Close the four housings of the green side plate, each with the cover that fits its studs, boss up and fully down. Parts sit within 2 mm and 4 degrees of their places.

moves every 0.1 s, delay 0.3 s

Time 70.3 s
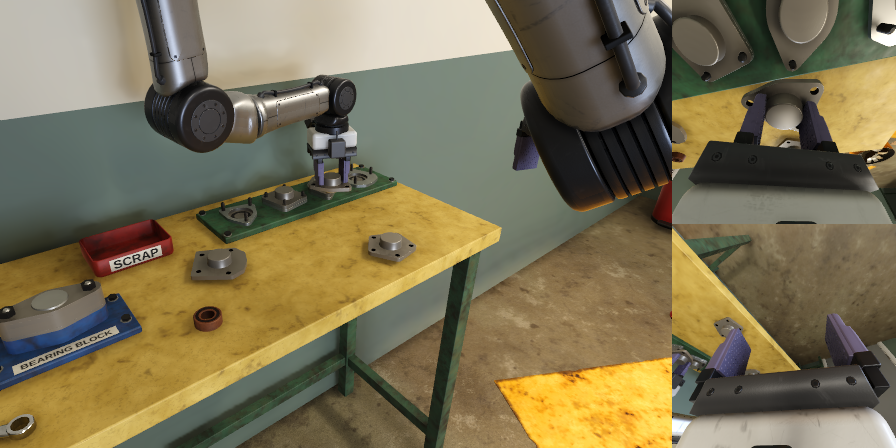C527 R578557406500600500537500407094e552514329 L495593486500600500590500544042e447541420

L466499490500464500500
L467499489500464500500
L467499489500464501500
L466499489500464501500
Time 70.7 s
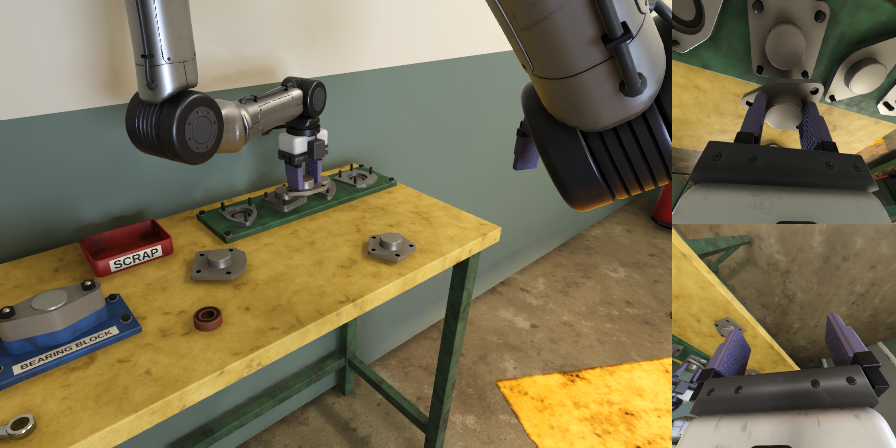C527 R578557406500600500537500407094e552514329 L480593481501600500555500584042e447541406

L466499489500464500500e498497481
L466499489500464500500e483498485
L466501490500465501500e473497489
L468503491500466500500e471497491
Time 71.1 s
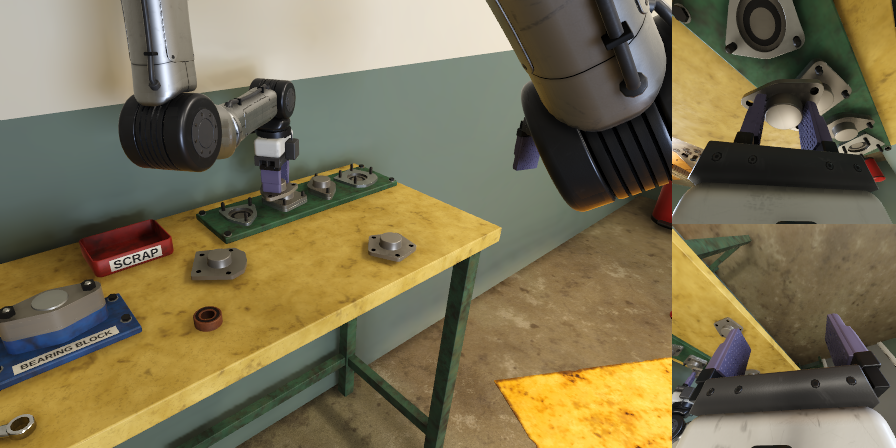C527 R579557406500600500537500407094e552514329 L466593476500600500504500600042e449540396

L475508493500473500500e475497493
L483512494500482500500e482498497
L492509497500491500500e491498499
Le497499500
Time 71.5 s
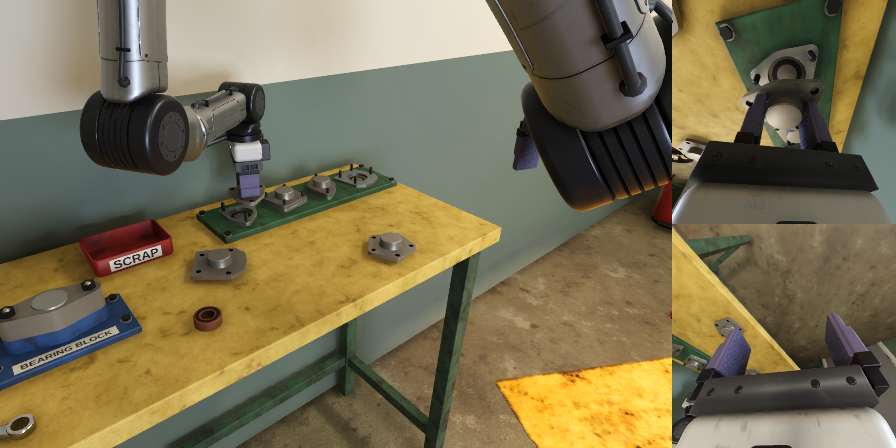C527 R578557406500600500537500407094e552514329 L453596472500600500458500591042e438539392

hold
hold
hold
L500500500
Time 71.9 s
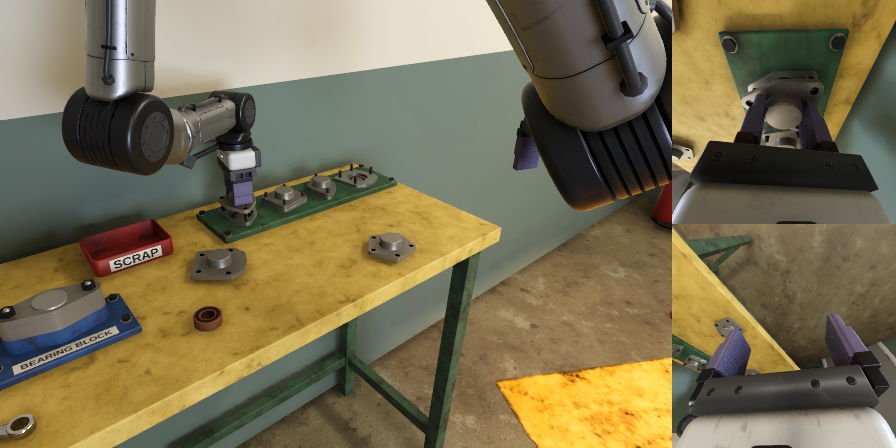C527 R578557406500600500537500407094e552514329 L451598471500600500451500587042e436538392

L500502501
L500504500
L500504501
L500505500
L500505500
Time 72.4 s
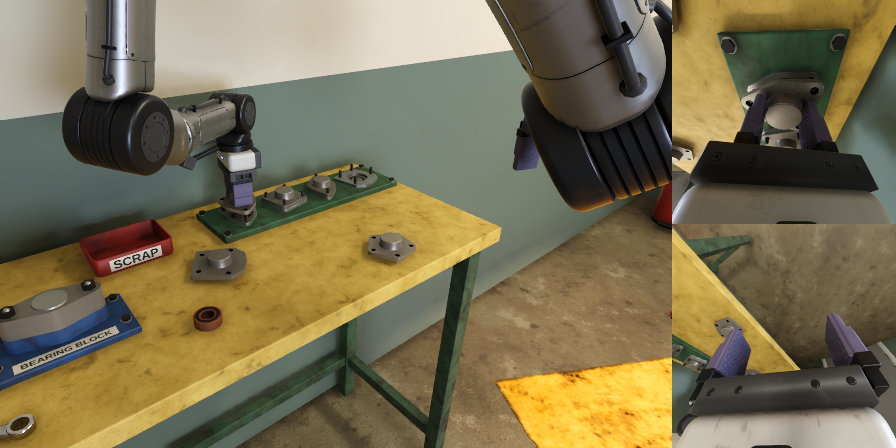C527 R578557406500600500537500407094e552514329 L451599471500600500451500587042e436538392

L500504500
L500504500
L500504500
L500504500
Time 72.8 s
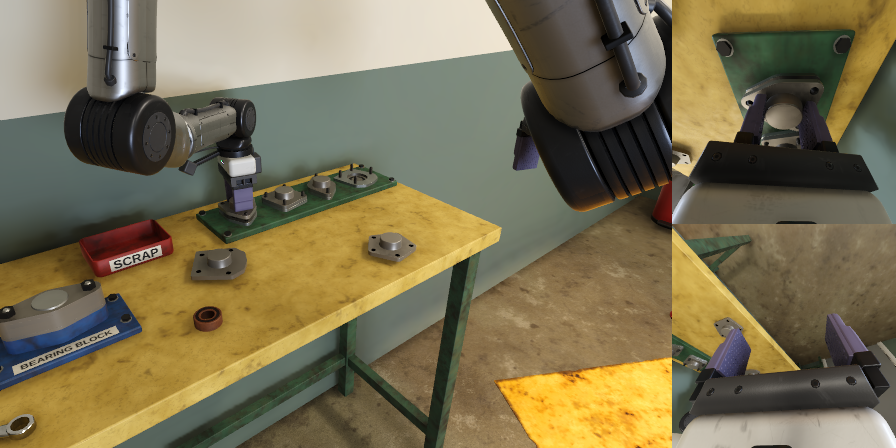C527 R578557406500600500537500407094e552514329 L451602471500600500451500587042e436538392

L500503500
hold
L500501500
hold
